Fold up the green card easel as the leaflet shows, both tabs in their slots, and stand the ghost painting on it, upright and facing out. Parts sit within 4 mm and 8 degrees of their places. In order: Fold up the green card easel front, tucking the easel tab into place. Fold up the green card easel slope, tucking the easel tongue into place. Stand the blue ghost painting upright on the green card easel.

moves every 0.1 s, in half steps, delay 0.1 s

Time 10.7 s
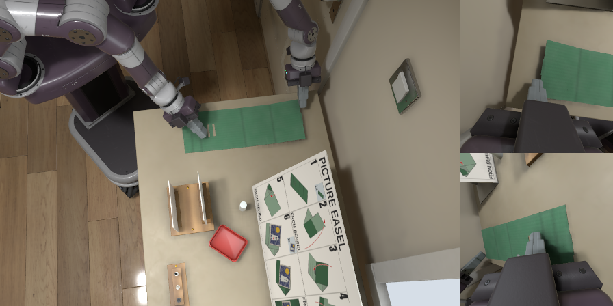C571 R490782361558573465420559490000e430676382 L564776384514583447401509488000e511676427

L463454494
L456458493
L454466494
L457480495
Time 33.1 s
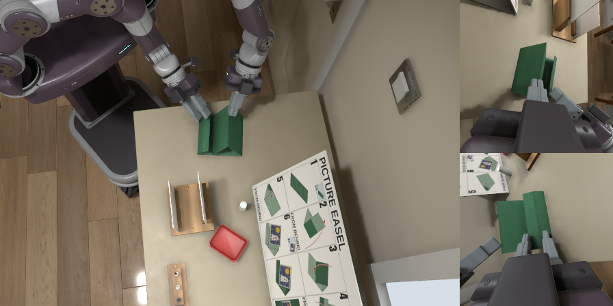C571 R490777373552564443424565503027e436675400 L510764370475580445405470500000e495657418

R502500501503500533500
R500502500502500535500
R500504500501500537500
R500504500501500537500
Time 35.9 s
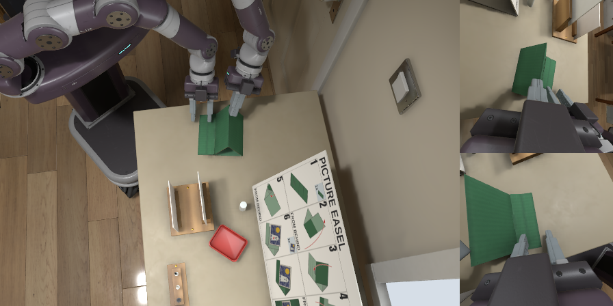C571 R488780373499584446400501504039e444680397 L510764370475580445405470500000e495657418

R493464501500500479500
hold
hold
hold
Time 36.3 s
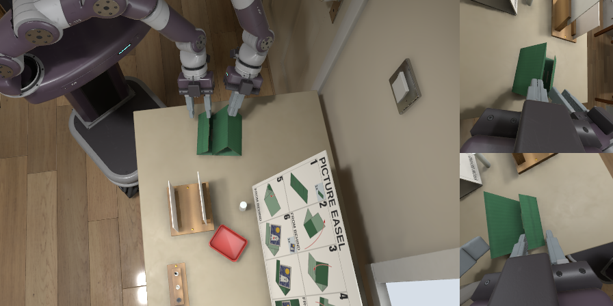C571 R488774373510583446401514504040e440672397 L510764370475580445405470500000e495657418

hold
R496494500499498502516
R494492499501498507514
R494496499500498513500
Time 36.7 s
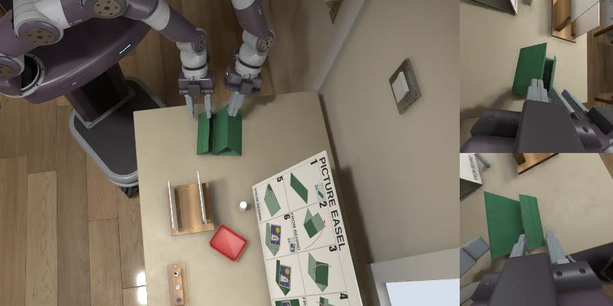C571 R488774373509583445401513503054e440672397 L510764370474580445405469500000e495657418

R492502498501500516494
R490506502501500516500
R488506501500500513494
R487506500501500512500
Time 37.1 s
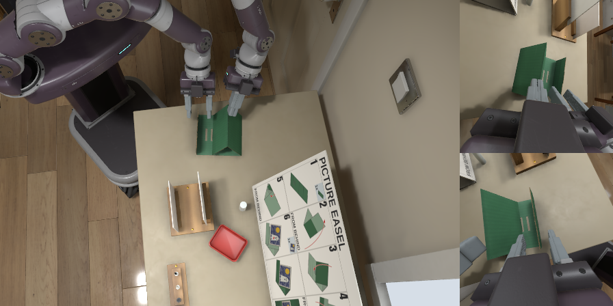C571 R486774373500584446400502502048e441674396 L510764370474580445405469500000e495657418

R488502501500500509494
R493500501500500504500
R496500500499500502494
R498498499500500500500
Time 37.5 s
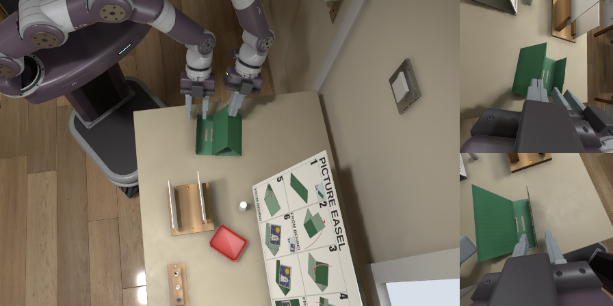C571 R484775373495584446400495502036e442675396 L510764370474580445405469500000e495657418

R498498499500500500494
hold
R498498499500500500494
hold
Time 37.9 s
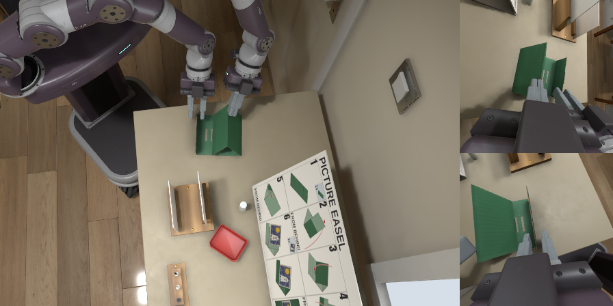C571 R484775373494584446400495502024e442675396 L510764370474580445405469500000e495657418

R497498501501500498494
hold
R498498499500500500496
hold
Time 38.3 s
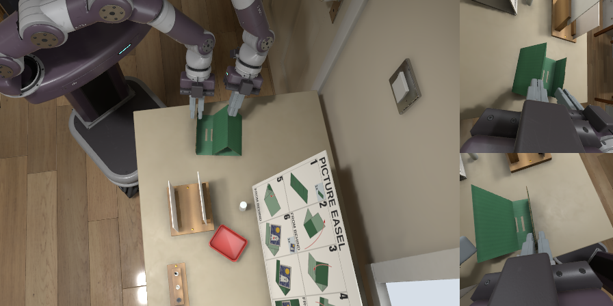C571 R484775373495584446400495502012e442675396 L510764370474580445405469500000e495657418

R497500501500500500497
hold
L497502501
hold
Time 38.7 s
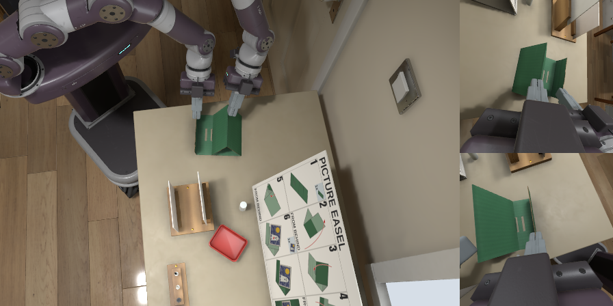C571 R484775373495584446400495502001e442675396 L510764370474580445405469500000e495657418

hold
R493500501499500506500
R487504500501500512500
R484508501500502513500 L498502499
R482510500500502513500
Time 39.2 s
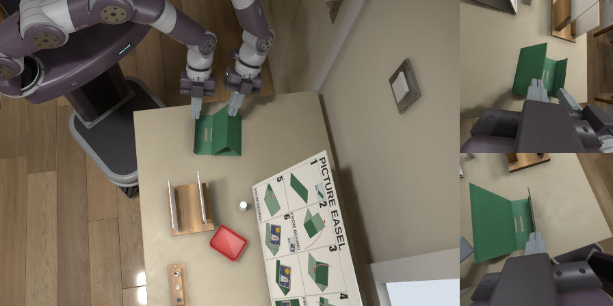C571 R483775373491584446400491502001e443676396 L510764370474580445405469500000e495657418

R483514498500500513500
R485518499500500513500
R489520499501500512500
R494516499500500509500
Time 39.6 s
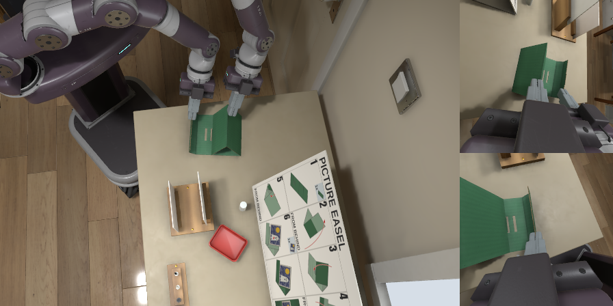C571 R480778373482582446402481503001e444680396 L510764370474580445405469500000e495658417

R496510498
R499506497498500499519
R501502498499500486500
R503498499500500475513
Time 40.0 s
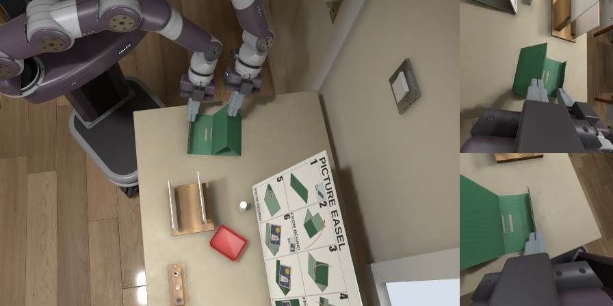C571 R480781373480582446402478503020e445682396 L510764370474580445405469500001e495658417

R505496498501500469500
R507496499500500466505
R509498500498500465500
R509496500498500465504
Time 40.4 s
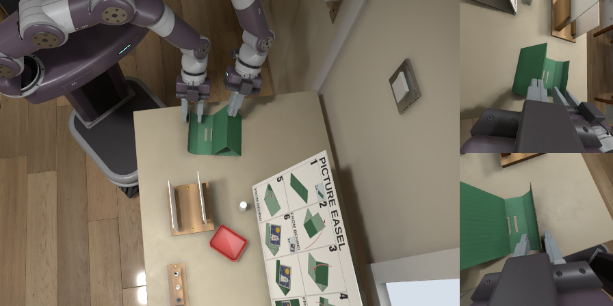C571 R481780373497584446400499503033e442677397 L510764370474580445405469500000e495658417

R509490500499500463500
R509486500499500463500
R511484501501500464500
R513482500501500464500
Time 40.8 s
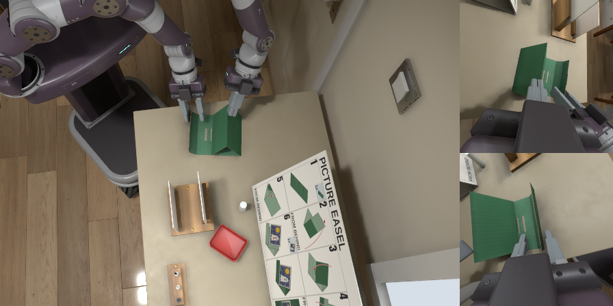C571 R484779373520581445403526503037e439672398 L510764370474580445405469500000e495658417

R516486499499500463500
R521490500499500463500
R521494500499500463500
R516496499498500465500
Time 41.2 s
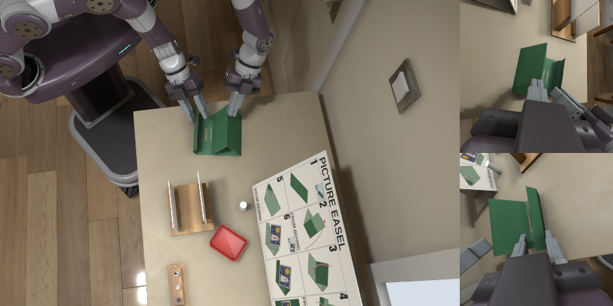C571 R488776373541572444414551503037e436671399 L510764370474580445405469500000e495658417

R509498500500500479500
hold
R500498500499500497500
hold
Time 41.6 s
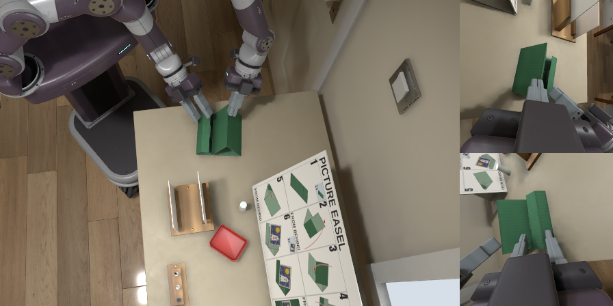C571 R490776373552565444423564503037e436674400 L510764370474580445405469500000e495658417

hold
R494502499500500500494
R491504500501500503500
R493504501501500516493
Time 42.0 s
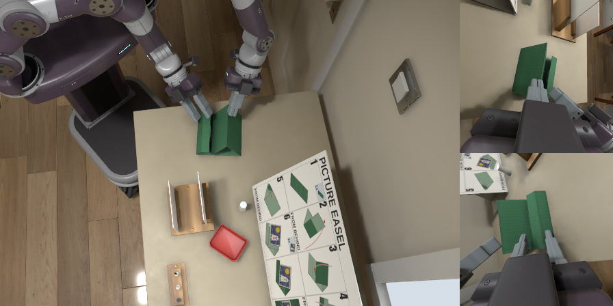C571 R490776373552564444424565502033e436675400 L510764370474580445405469500000e495658417

R498504499500500530500
R503504499500500534500
R502504501502500535500
R500504500501500537500
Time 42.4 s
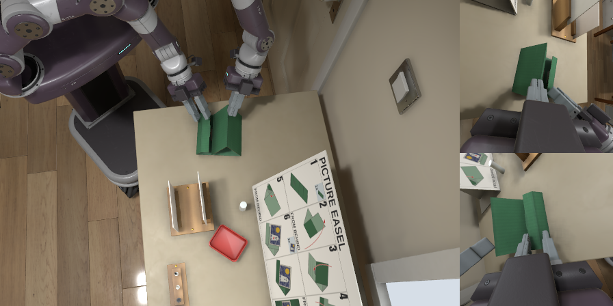C571 R489777373540573444413549503026e437673399 L510764370474580445405469500000e495658417

R500504500501500537500
R500506500502500535500
R498506499502500535497
R496506500500500534500
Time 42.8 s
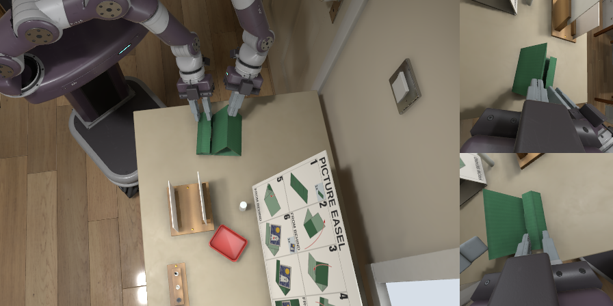C571 R490779373515582445402520503026e442676397 L510764370474580445405469500000e495658417

R493508501502500530500
R490508502500500521497
R491506500500500509494
R489506499501500503495
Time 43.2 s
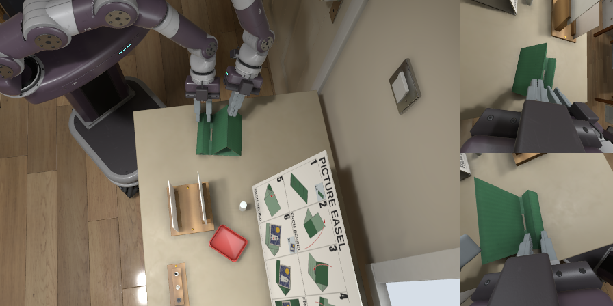C571 R489780373500584446400502504021e444680396 L510764370474580445405469500001e495657417

R487506500501500503494
hold
R491508500
R492508498500500500495
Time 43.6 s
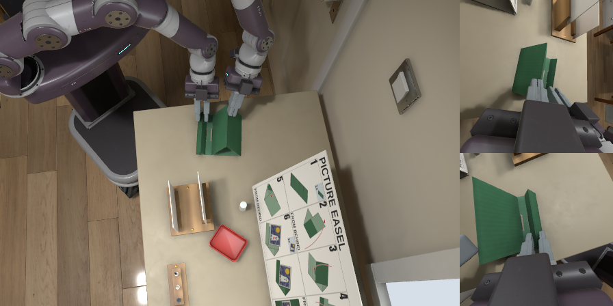C571 R488780373499584446400501504014e444680396 L510764370474580445405469500000e495658417

hold
hold
hold
R494508499501500503517
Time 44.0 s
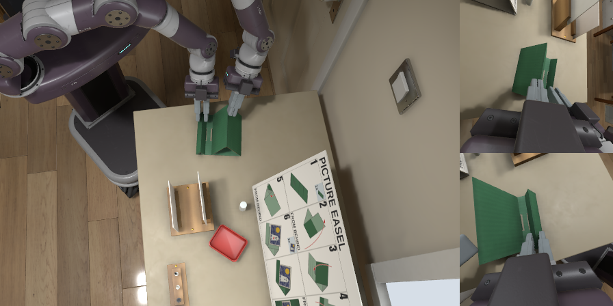C571 R488780373499584446400501504013e444680396 L510764370474580445405469500000e495658417

hold
hold
hold
R496482500498498490510
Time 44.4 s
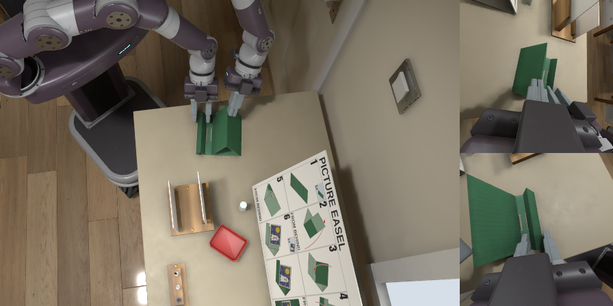C571 R488781373498584446400500504030e444681396 L510764370474580445405469500001e495658418

R491458500499500477500
R491456500500500475500
R496478500
R497494501
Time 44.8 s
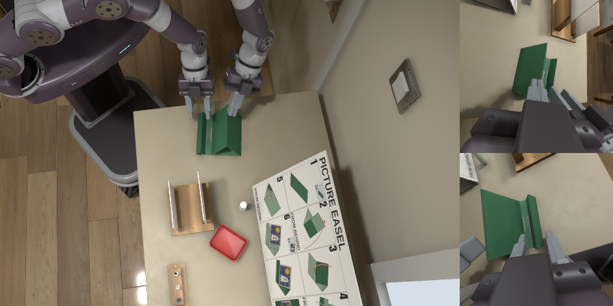C571 R487775373509583445401513503040e440672397 L510764370474580445405469500000e495658417

hold
hold
R498474499 L504484500501500498540
R496446495501500498504 L518468500501500498540
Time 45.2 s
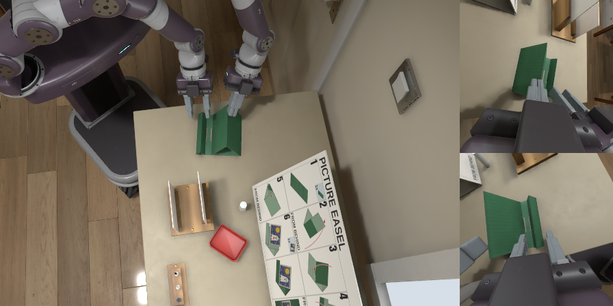C571 R487774373510583445401514503040e440671397 L510764370474580445405469500000e495658417

R485424485499498497500 L538458504501500498532
R478412473500496496509 L557458512500500500509
R475412453501494494500 L568474525
R475422437500494496500 L572494536500500500503
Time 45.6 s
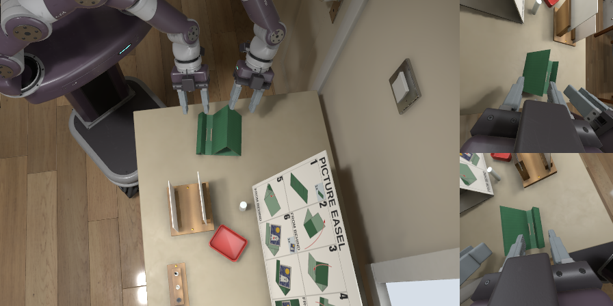C571 R484759370513583446401516501049e432659394 L518756371475580446405470500050e495655421

R481442420500492496500 L573502541
R489460406498494495500 L569502541
R495474398498496495500 L557502533
R499484395500494496500 L541502524
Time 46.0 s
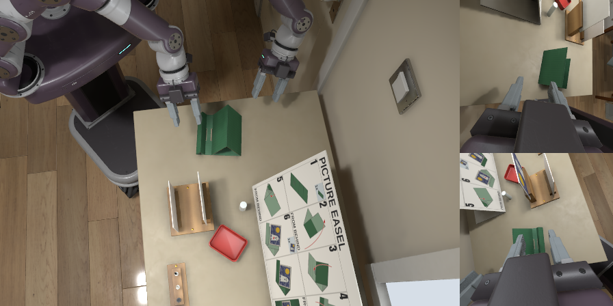C571 R481746353520582447402521496049e422647383 L535756380474580446405469500053e503661426

R502488394500494496500 L520500513
R502488394499494493500 L504498505501500498503
R502488394499494493500
R502488397498494495500
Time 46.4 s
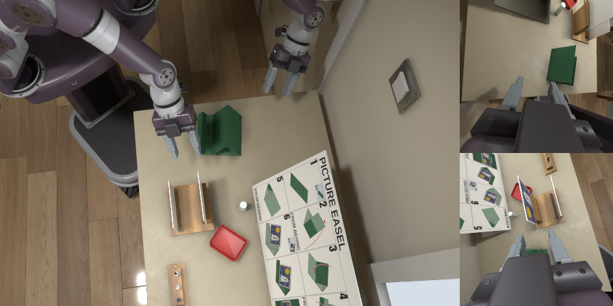C571 R481743329526582448403525491049e419646371 L541756383474580446405469500053e506664429

R502490415498496495500
R501492437
R500494466499498497500
hold
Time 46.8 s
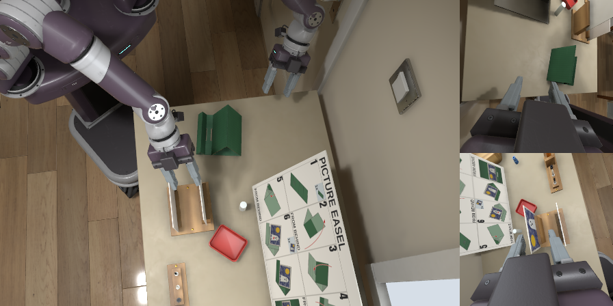C571 R482741311530581449405528488049e418648361 L541756383474580446405470500056e505664429

L497498501
hold
R498500499
R505504498499500506500
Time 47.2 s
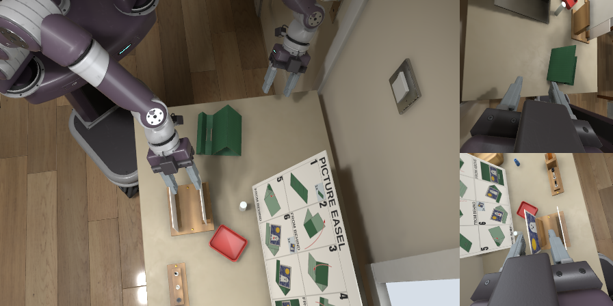C571 R482741309531581449405528487049e418648361 L541756383474580446405470500056e505664429

R514508499499500511497
R523514499498498517500
R525518500496498520489
R522524501497498519500
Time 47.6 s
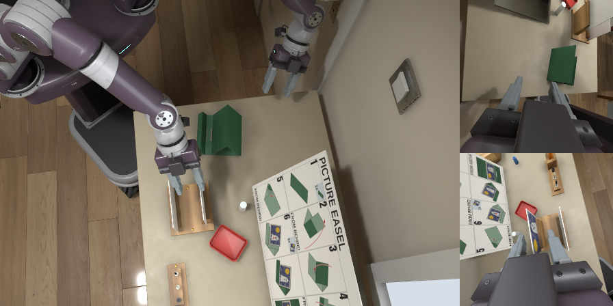C571 R486744309522583448402518487037e425653360 L541756383474580446405470500056e505664429

R517530502498498517493
R509526500499498511500
R503520499497500505500
R497512501
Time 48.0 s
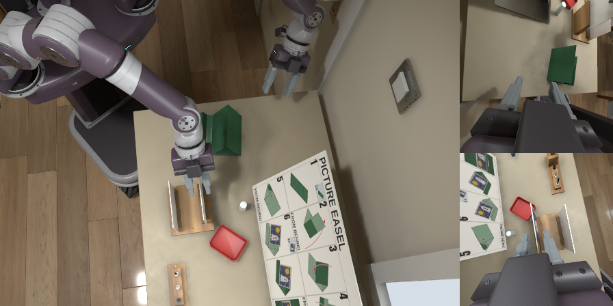C571 R490749309514584448401507486030e430659360 L541756383474580446405470500056e505664429

R499502502500500500500
hold
R496498498500500500470
hold
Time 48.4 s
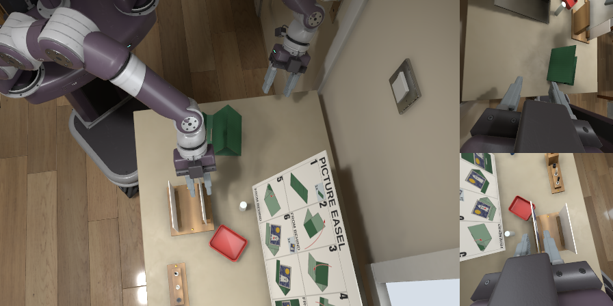C571 R490751309512584447401506486030e431661360 L541756383474580446405470500056e505664429

R497498501
hold
hold
hold
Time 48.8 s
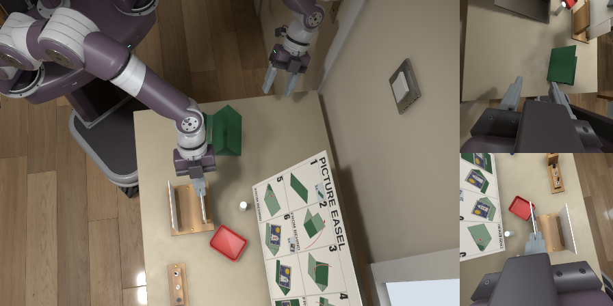C571 R490751309512584447401505486001e431661360 L541756383474580446405470500056e505664429

R496476500
R494452503
R497444523499502502500
R500448547499504506500
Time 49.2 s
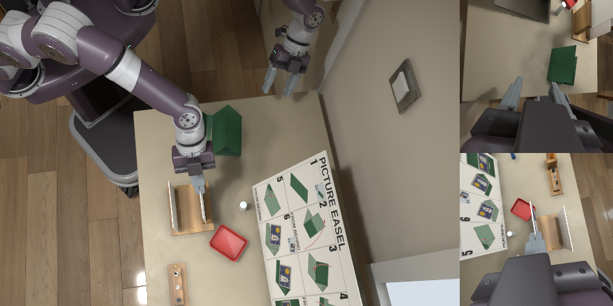C571 R489745310512584447401505486001e429658361 L541756383474580446405470500056e505664429

R505470573499506511500
R506496591499508515500
R507506599499510515500
R508508597499508515500
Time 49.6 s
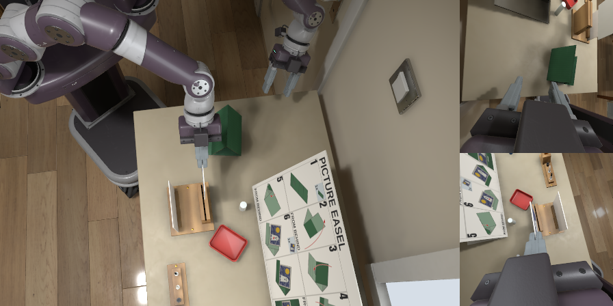C571 R491740327502584446400497491001e430656369 L541756383474580446405470500056e505664429

R505508598499508515500
R505508598500510513500
R507508599500508513500
R506508596499508515500
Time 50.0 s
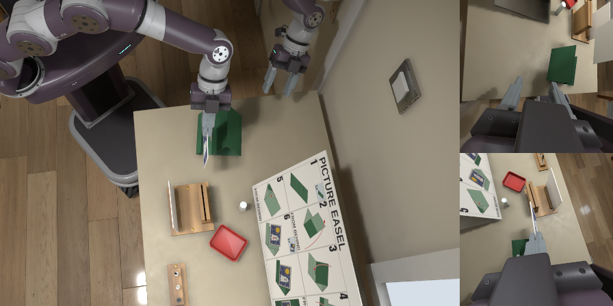C571 R493742349490583446401486498001e437662380 L541756383474580446405470500056e505664428

R504506579500508513500
R502504560500506509500
R499504531
R497502510
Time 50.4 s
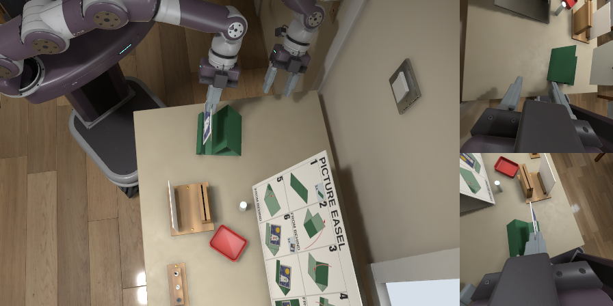C571 R495743364480582446403478502001e442671389 L541756383474580446405470500056e505664428

hold
hold
R502516501
R506536501
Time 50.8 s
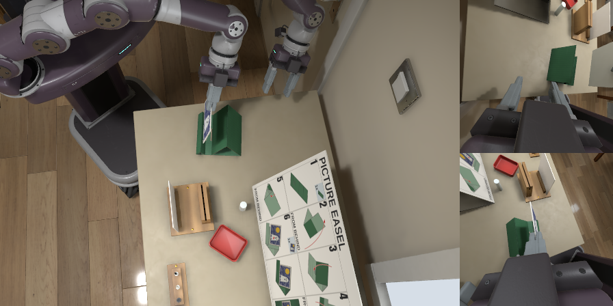C571 R495744365480582446402478502001e442672390 L541756383474580446405470500056e505664428

R508554502
R508564502
R506558501
R504544500
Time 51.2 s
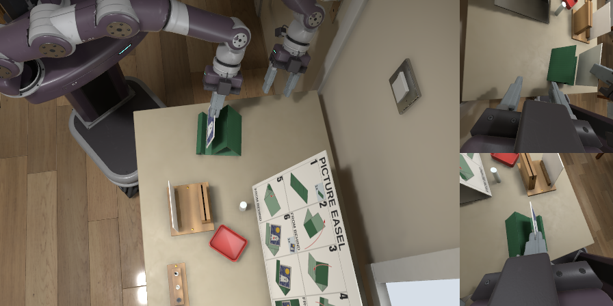C571 R497756365480582446403477503001e446680390 L541756383474580446405470500056e505664428

R500522500
hold
hold
hold
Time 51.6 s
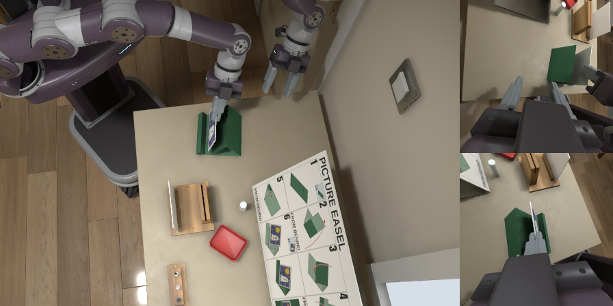C571 R498761365480582446403478502001e447685391 L541756383474580446405470500056e505664428

R498510499
R499520497
R501520498
R500514500
